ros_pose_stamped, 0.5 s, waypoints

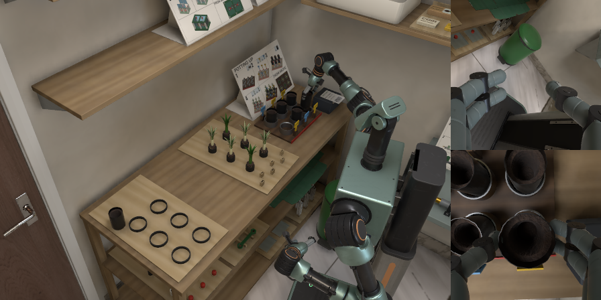R 434 -774 136, 25 -7 -97, -26 -96 0, 49, tips 0 -33 145, 12 33 146, -12 33 147. L 207 50 14, -8 -84 -53, -73 -31 60, 44, tips 0 31 145, 12 -30 147, -12 -30 147. Base. Camera 88 1097 1409, 30 -68 -67, -92 -40 0
right_pose: {position: {x: 0.4345, y: -0.7736, z: 0.1361}, orientation: {x: 0.983, y: -0.132, z: 0.128, w: 0.017}}
right_gripper: {position: 0.0493}
right_thumb: {thumb_x: 0.0000, thumb_y: -0.0331, thumb_z: 0.1452}
right_index: {index_x: 0.0115, index_y: 0.0334, index_z: 0.1465}
right_middle: {middle_x: -0.0115, middle_y: 0.0332, middle_z: 0.1466}
left_pose: {position: {x: 0.2070, y: 0.0504, z: 0.0143}, orientation: {x: 0.794, y: -0.369, z: 0.163, w: 0.456}}
left_gripper: {position: 0.0442}
left_thumb: {thumb_x: 0.0000, thumb_y: 0.0314, thumb_z: 0.1455}
left_index: {index_x: 0.0115, index_y: -0.0299, index_z: 0.1465}
left_middle: {middle_x: -0.0115, middle_y: -0.0299, middle_z: 0.1465}
base: {forward: 0.0000, left: 0.0000, turn_left: 0.000}

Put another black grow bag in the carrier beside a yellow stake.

right_pose: {position: {x: 0.4287, y: -0.7751, z: 0.1281}, orientation: {x: 0.983, y: -0.127, z: 0.127, w: 0.018}}
right_gripper: {position: 0.0345}
right_thumb: {thumb_x: 0.0000, thumb_y: -0.0155, thumb_z: 0.1412}
right_index: {index_x: 0.0115, index_y: 0.0197, index_z: 0.1435}
right_middle: {middle_x: -0.0115, middle_y: 0.0195, middle_z: 0.1435}
left_pose: {position: {x: 0.2072, y: 0.0507, z: 0.0142}, orientation: {x: 0.794, y: -0.369, z: 0.163, w: 0.455}}
left_gripper: {position: 0.0446}
left_thumb: {thumb_x: 0.0000, thumb_y: 0.0311, thumb_z: 0.1458}
left_index: {index_x: 0.0115, index_y: -0.0310, index_z: 0.1467}
left_middle: {middle_x: -0.0115, middle_y: -0.0310, middle_z: 0.1467}
base: {forward: 0.0000, left: 0.0001, turn_left: -0.001}
